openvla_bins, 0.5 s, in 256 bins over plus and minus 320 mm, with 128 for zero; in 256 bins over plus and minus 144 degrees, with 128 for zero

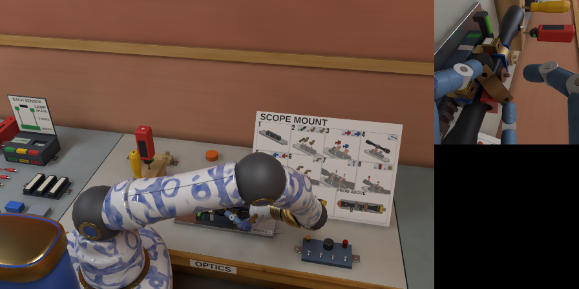R 37 157 1179, -78 -6 63, 8 -100 1, 54, tips 0 -37 146, 25 14 144, -32 22 146. Base. Camera 915, -3 -82 -57

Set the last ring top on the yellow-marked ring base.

128 127 123 128 128 128 70 128 128 128 128 128 128 128 128 128 128 128 128
